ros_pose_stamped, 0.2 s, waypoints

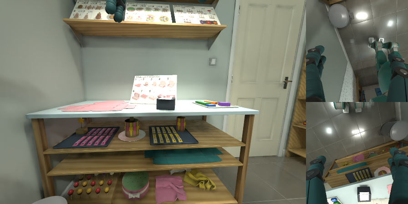R 366 66 1088, 0 0 -100, 0 100 0, 126, tips 0 -75 146, 12 74 147, -12 74 147. L 279 404 1082, 0 -1 -100, 0 -100 1, 126, tips 0 75 145, 12 -74 147, -12 -74 147. Base. Head 14 8. Camera 182 22 946, 96 24 -14, 24 -97 0
right_pose: {position: {x: 0.3657, y: 0.0658, z: 1.0878}, orientation: {x: 0.000, y: 1.000, z: -0.001, w: 0.001}}
right_gripper: {position: 0.1261}
right_thumb: {thumb_x: 0.0000, thumb_y: -0.0749, thumb_z: 0.1456}
right_index: {index_x: 0.0115, index_y: 0.0736, index_z: 0.1467}
right_middle: {middle_x: -0.0115, middle_y: 0.0736, middle_z: 0.1467}
left_pose: {position: {x: 0.2792, y: 0.4041, z: 1.0819}, orientation: {x: 1.000, y: 0.001, z: 0.000, w: 0.007}}
left_gripper: {position: 0.1261}
left_thumb: {thumb_x: 0.0000, thumb_y: 0.0751, thumb_z: 0.1454}
left_index: {index_x: 0.0115, index_y: -0.0741, index_z: 0.1465}
left_middle: {middle_x: -0.0115, middle_y: -0.0741, middle_z: 0.1465}
base: {forward: 0.0000, left: 0.0000, turn_left: 0.000}
head: {pan: 0.244, tilt: 0.140}

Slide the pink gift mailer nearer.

right_pose: {position: {x: 0.3660, y: 0.0659, z: 1.0883}, orientation: {x: 0.000, y: 1.000, z: 0.000, w: 0.002}}
left_pose: {position: {x: 0.2834, y: 0.4050, z: 1.0771}, orientation: {x: 1.000, y: 0.002, z: 0.000, w: 0.009}}
head: {pan: 0.250, tilt: 0.143}
